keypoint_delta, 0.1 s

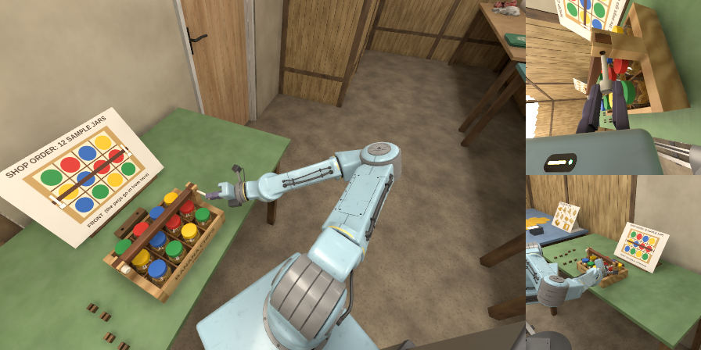R -166 625 461, -96 27 1, 24 87 43, 17. Base. Camera 752, 0 75 67, 100 0 0

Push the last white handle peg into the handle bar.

R496500501504514507496486493 B500500500
